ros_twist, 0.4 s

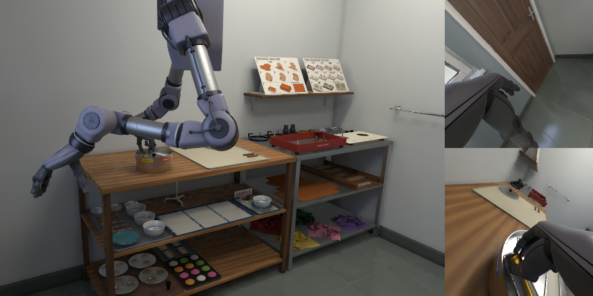R 255 -633 89, -4 -10 -99, -89 -45 8, 21, tips 14 30 124, 22 65 125, 5 66 125, -12 43 57, -28 40 52. L 353 346 232, 0 0 -100, -100 0 0, 96, tips 15 12 123, 26 -105 124, 5 -106 125, -16 -106 122, -40 -102 103. Base. Camera 7 1307 593, -8 -97 -24, -100 8 3

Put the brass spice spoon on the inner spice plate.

right_twist: {linear: {x: 0.000, y: 0.000, z: 0.000}, angular: {x: 0.00, y: 0.00, z: 0.00}}
right_gripper: {position: 0.023}
right_thumb: {thumb_x: -0.002, thumb_y: -0.015, thumb_z: 0.003}
right_index: {index_x: 0.000, index_y: 0.010, index_z: 0.001}
right_middle: {middle_x: 0.000, middle_y: 0.013, middle_z: 0.003}
right_ring: {ring_x: 0.000, ring_y: 0.000, ring_z: 0.000}
right_little: {little_x: 0.000, little_y: 0.000, little_z: 0.000}
left_twist: {linear: {x: 0.000, y: 0.000, z: 0.000}, angular: {x: 0.00, y: 0.00, z: 0.00}}
left_gripper: {position: 0.096}
left_thumb: {thumb_x: 0.000, thumb_y: 0.000, thumb_z: 0.000}
left_index: {index_x: 0.000, index_y: 0.000, index_z: 0.000}
left_middle: {middle_x: 0.000, middle_y: 0.000, middle_z: 0.000}
left_ring: {ring_x: 0.000, ring_y: 0.000, ring_z: 0.000}
left_little: {little_x: 0.000, little_y: 0.000, little_z: 0.000}
cmd_vel: {linear: {x: 0.000, y: 0.000}, angular: {z: 0.000}}
